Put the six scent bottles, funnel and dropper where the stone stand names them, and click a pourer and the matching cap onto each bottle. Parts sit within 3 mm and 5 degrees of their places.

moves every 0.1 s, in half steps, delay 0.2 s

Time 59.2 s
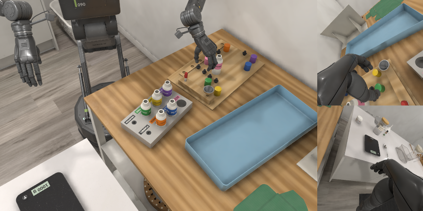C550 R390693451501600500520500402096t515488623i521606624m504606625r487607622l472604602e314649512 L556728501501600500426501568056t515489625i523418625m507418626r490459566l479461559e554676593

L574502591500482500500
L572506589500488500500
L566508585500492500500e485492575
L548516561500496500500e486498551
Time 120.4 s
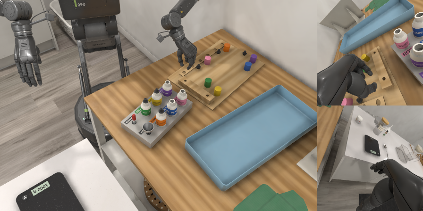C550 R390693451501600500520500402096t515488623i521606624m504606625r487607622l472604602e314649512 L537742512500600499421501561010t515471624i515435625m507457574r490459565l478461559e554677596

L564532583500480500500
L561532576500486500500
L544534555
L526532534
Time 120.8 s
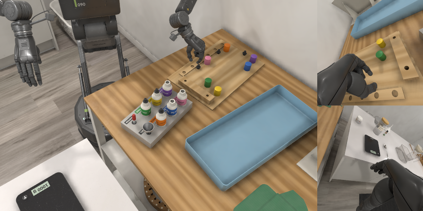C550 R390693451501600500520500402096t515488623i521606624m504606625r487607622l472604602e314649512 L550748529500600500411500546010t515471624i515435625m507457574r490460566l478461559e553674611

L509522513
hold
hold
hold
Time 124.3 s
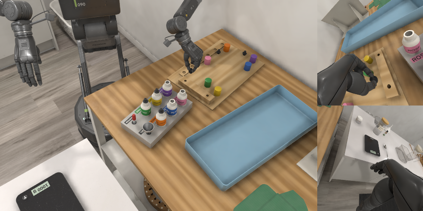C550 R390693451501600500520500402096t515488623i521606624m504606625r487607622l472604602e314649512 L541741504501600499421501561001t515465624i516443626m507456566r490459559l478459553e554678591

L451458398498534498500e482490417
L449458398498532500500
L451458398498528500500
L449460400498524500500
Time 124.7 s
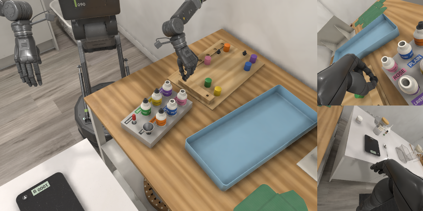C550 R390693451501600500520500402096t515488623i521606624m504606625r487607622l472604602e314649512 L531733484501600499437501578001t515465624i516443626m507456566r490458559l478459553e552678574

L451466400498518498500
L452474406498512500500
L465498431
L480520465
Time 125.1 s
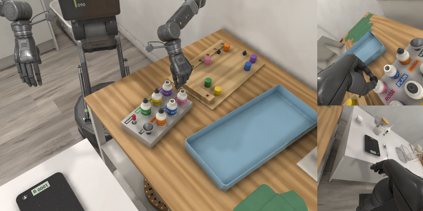C550 R390693451501600500520500402096t515488623i521606624m504606625r487607622l472604602e314649512 L522726464501600498451502587001t515465624i516443626m507456566r490458559l478459553e545676558

L495522490
hold
hold
hold
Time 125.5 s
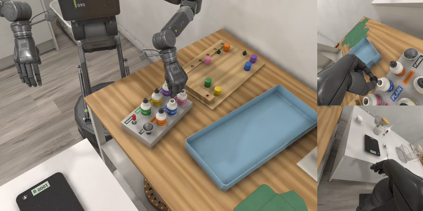C550 R389693451501600500520500402096t515488623i521606624m504606625r487607622l472604602e314649512 L517728454501600498453502588001t515465624i516443626m507456566r490458559l478459553e540678549

hold
hold
hold
L502498504
L502498506
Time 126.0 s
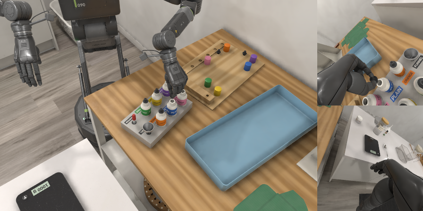C550 R389693451501600500520500402096t515488623i521606624m504606625r487607622l472604602e314649512 L517728454501600498453502588001t515465624i516443626m507456566r490458559l478459553e540678549

hold
hold
hold
L498508500
L498518498
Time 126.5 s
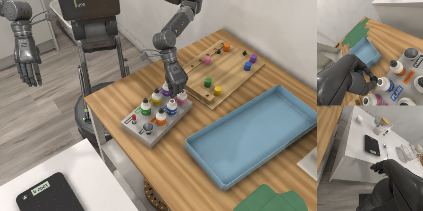C550 R390693451501600500520500402096t515488623i521606624m504606625r487607622l472604602e314649512 L517728455501600498453502588001t515465624i516443626m507456566r490458559l478459553e540678549

L498524498
L500520500e498502498
L500518502
L500516502
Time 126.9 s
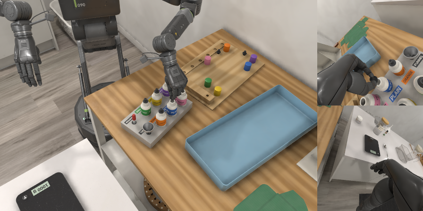C550 R390693451501600500520500402096t515488623i521606624m504606625r487607622l472604602e314649512 L517732454501600498453502588001t515465624i516443626m507456566r490458559l478459553e540680549

L498516502
L498512502
L500508502
hold
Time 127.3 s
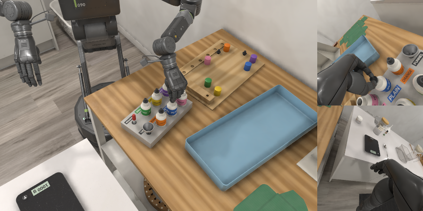C550 R390693451501600500520500402096t515488623i521606624m504606625r487607622l472604602e314649512 L517735454501600498453502588001t515465624i516443626m507456566r490458559l478459553e540680549

hold
hold
L500506502t502491498i501509497
L500516502t502486496i502514495m500500499r500500499
L500526504t503483494i503517493m500500498r500499498l500499499
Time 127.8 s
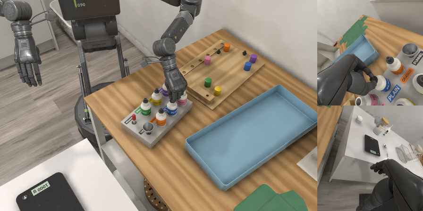C550 R390693451501600500520500402096t515488623i521606624m504606625r487607622l472604602e314649512 L517736454501600498453502588001t515465624i516443626m507456566r490458559l478459553e540681549

L500536504500500500500t502482494l500499498
L500540504m500500498
L500544502t501483494i503518493r499499499
hold
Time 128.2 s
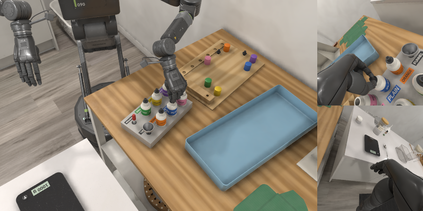C550 R389692451501600500520500402096t515488623i521606624m504606625r487607622l472604602e314649512 L517737454501600496453504588000t516465624i516443626m507455564r490457557l478458552e539682549

L502544502
hold
hold
hold
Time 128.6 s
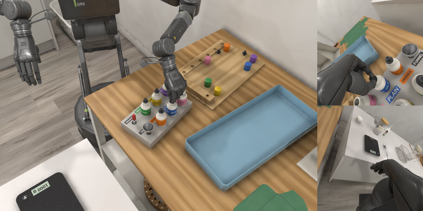C550 R389692452501600500520499402096t515488623i521606624m504606625r487607622l472604602e314649512 L517737454501600495453505588000t515464624i517442626m507455563r490457556l478458551e539682549

L502524504
L502506504t501488496i501514495
L502498502t500496499i500505499
L500492502t500501500i500499500
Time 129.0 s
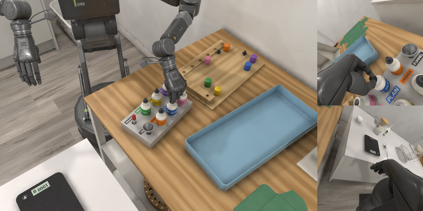C550 R389692452501600500520500402096t515488623i521606624m504606625r487607622l472604602e314649512 L517737454501600496453504588000t515464624i518442626m507455563r489457556l478458551e539682549

Lt500501500
L500490504t500499500i500501500
L503470510t500499500i500501500
L511450519t500503500i500497500e513474517
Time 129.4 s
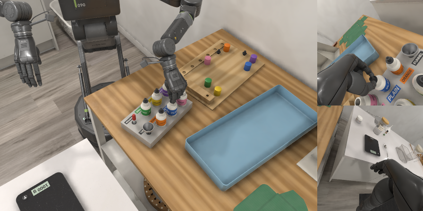C550 R390693450501600500520500402096t515488623i521606624m504606625r487607622l472604602e314649512 L517737454501600497453503588002t515466624i517441626m507455563r489457556l478458551e540682549

L531452548500498500500t501506500i499493499m500501504r500502503l501502502e531472546
L550472582500494500500t500505500i498494499m500500506r500501504l500501503
L563496605500488500500m500500506r500502506l501503504
L565506607500482500500t500501500r500501503l500501505
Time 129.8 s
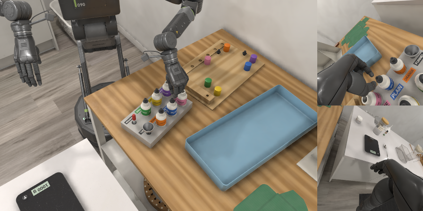C550 R389692451501600500520500402096t515488623i521606624m504606625r487607622l472604602e314649512 L519730457501600497453503588006t515468624i517438626m507456564r490457557l478459552e542678553

L565516605502476500500m499500502r500500502l501501504
L563520605502472500500m499500502r500500502
L561520602502470502500l501500502
L563522603502468502500m500500502r500500502
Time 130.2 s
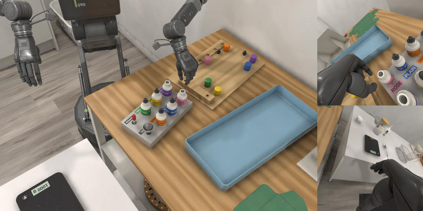C550 R390692451501600500520500402096t515488623i521606624m504606625r487607622l472604602e314649512 L532731478501600497443503582010t515471624i515435625m507456570r490459562l478461557e551678572

L563520603502464500500m500500502r500500502
L563520605502462500500m500500502
L563520605502462500500m500500502
L563520605502462500500r500501501
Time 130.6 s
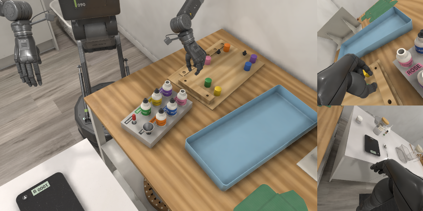C550 R390693451501600500520500402096t515488623i521606624m504606625r487607622l472604602e314649512 L544735497501600498427502569010t515471624i515435625m506456572r490459565l479461559e554678589

L563522605502460500500
L563520605502460500500m500500501
L563522605502462500500
L563520603500466500500
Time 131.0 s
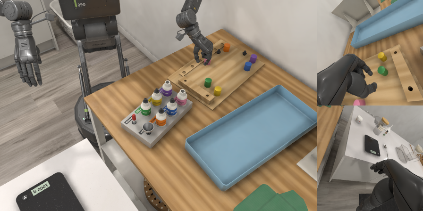C550 R390693451501600500520500402096t515488623i521606624m504606625r487607622l472604602e314649512 L556739517501600499412501548010t515471624i515435625m506456574r490460566l479461559e554675605

L563522603500468500500e481484571
L563522603502470500500e479488571
L561522602502474502500
L561522600500478500500
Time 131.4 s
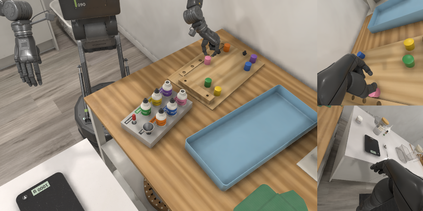C550 R390693451501600500520500402096t515488623i521606624m504606625r487607622l472604602e314649512 L569744537501600499403501525010t515471624i515435625m506456574r490460566l479461559e551672620

L561526600500484500500
L558524594500488500500
L543528571
L525528542
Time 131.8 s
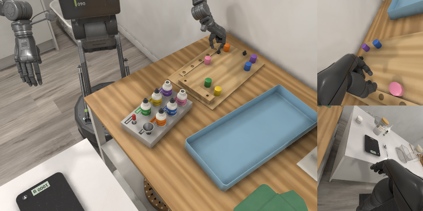C550 R390693451501600500520500402096t515488623i521606624m504606625r487607622l472604602e314648512 L581749557500600499401500510010t515471624i515435625m506456574r490460566l479461559e546669632

L511520517
hold
hold
hold
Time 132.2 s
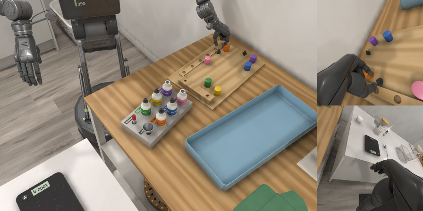C550 R390692451501600500520500402096t515488623i521606624m504606625r487607622l472604602e314648512 L588754567500600500400500508010t515471624i515435625m506456574r490460566l479461559e544667636

hold
hold
L496496498
L496496496
hold
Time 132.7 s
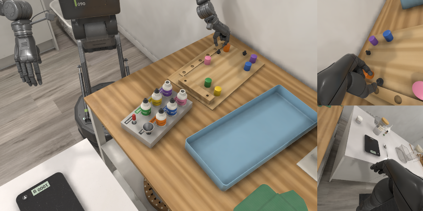C550 R390692451501600500520500402096t515488623i521606624m504606625r487607622l472604602e314648512 L588754567500600500400500508010t515471624i515435625m506456574r490460566l479461559e544667636

hold
L498498498
hold
L498502498
L498514500
L498530500502498498500
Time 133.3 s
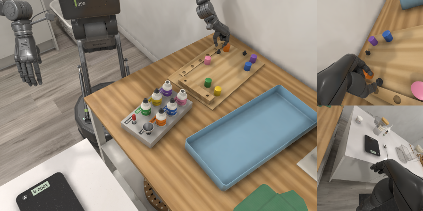C550 R390692451501600500520500402096t515488623i521606624m504606625r487607622l472604602e314648512 L587754567500600500400500508010t515471624i515435625m506456574r490460566l479461559e544667636

L498536500
L498534498t500498500i500502500
L498524498t500496500i500504500
L498516500i500504500
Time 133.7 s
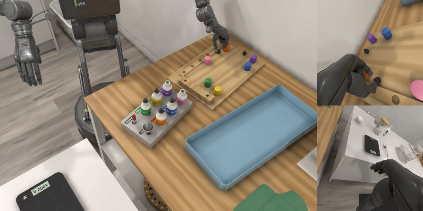C550 R390692451501600500520500402096t515488623i521606624m504606625r487607622l472604602e314648512 L587759567500600501400500507010t515471624i515435625m506456574r490460566l479461559e545668633

Lt500496500i500505500
Lt500497500i500505500
L498498498t500497500i500505500
Lt500501500i500502500
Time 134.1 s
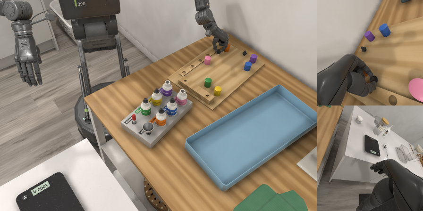C550 R390692451501600500520500402096t515488623i521606624m504606625r487607622l472604602e314648512 L587763567501600501400501507004t515467624i516439625m506456574r490460566l479461559e546669631

Lt501496499i501504499m500500499r500500499
L498494500t501494498i501506498m500500497r500500497l500500498
L494474496t501492498i501506498l501500497
L487452487m500500497r500500497
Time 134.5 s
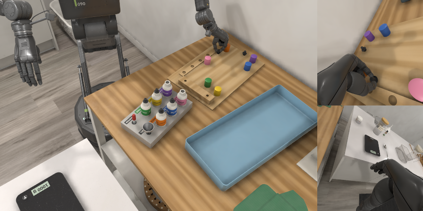C550 R390692451501600500520500402096t515488623i521606624m504606625r487607622l472604602e314648512 L587763567501600501400501507002t515467624i516442626m506456574r490460566l479461559e547669631

L466438464500502500500i501506498m500500497r500500497l501499497
L444438440500506500500m500500497
L431446421500512500500m500500497r500500497l500500498e512514479
L426452415500518500500m500500497r500499498l500499498
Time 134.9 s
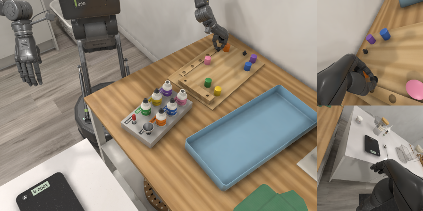C550 R390692451501600500520500402096t515488623i521606624m504606625r487607622l472604602e314648512 L585756564501600500400500507001t515465624i516442626m506456570r490460562l479461556e545668633

L424458413500522500500
L424462415500526500500
L424464415498530500500m500500498r500499499
L422466414498534500500
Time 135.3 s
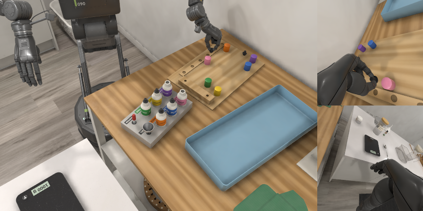C550 R390692451501600500520500402096t515488623i521606624m504606625r487607622l472604602e314648512 L571747549501600500402501517001t515465624i516442625m506456567r490459559l479460553e548670627

L420466412500536500500
L422468412500538500500
L424468413500538498500
L422470414498538498500
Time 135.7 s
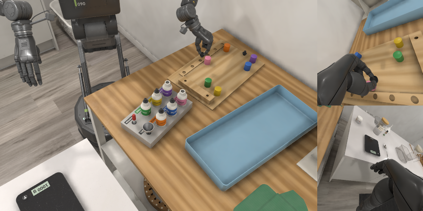C550 R390693451501600500520500402096t515488623i521606624m504606625r487607622l472604602e314648512 L557740532501600500408501538001t515465624i516442625m506456565r490459559l479459553e552672617

L422468414498538500500
L422470414498536500500
L422468414500534500500
L420470414500532500500
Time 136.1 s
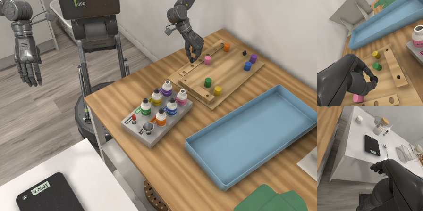C550 R390693451501600500520500402096t515488623i521606624m504606625r487607622l472604602e314648512 L542735516502600499420502560001t515465624i516442625m506456565r490459559l479459553e554675603

L422470414500528500500
L424472415498522500500e487500403
L424474417498516500500
L429480423498512500500
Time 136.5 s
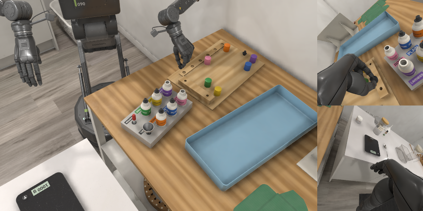C550 R390693451501600500520500402096t515488623i521606624m504606625r487607622l472604602e314648512 L527729499502600499435502576001t515465624i516442625m506456565r490459559l479459553e554677585

L448496444
L472514470
L491516491
L496508500
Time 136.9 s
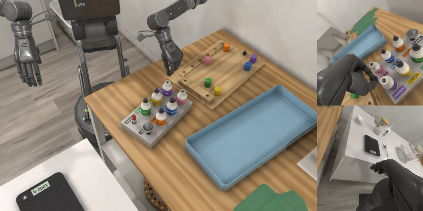C550 R389693451501600500520500402096t515488623i521606624m504606625r487607622l472604602e314649512 L514726484501600498442502581001t515465624i516442625m506456565r490459559l479459553e549677567

hold
hold
L500498502
hold
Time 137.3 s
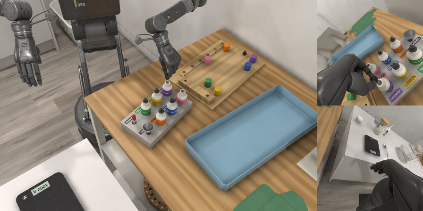C550 R390693451501600500520500402096t515488623i521606624m504606625r487607622l472604602e314649512 L513728482501600498442503581001t515465624i516442625m506456565r490459559l479459553e548678565

hold
L502498506
hold
hold
hold
